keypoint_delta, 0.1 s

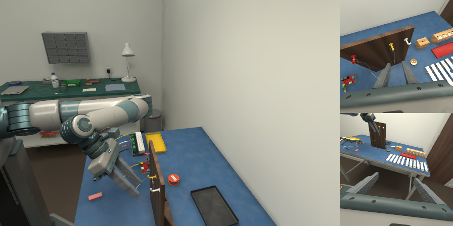R -546 525 -58, 80 47 37, 42 -1 -91, 128. L -95 503 458, 59 80 -4, 1 -6 -100, 40. Camera 723, 1 45 89, 100 -3 0

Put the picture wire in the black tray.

R500500500500500499500500499 L505504482516496530499491529
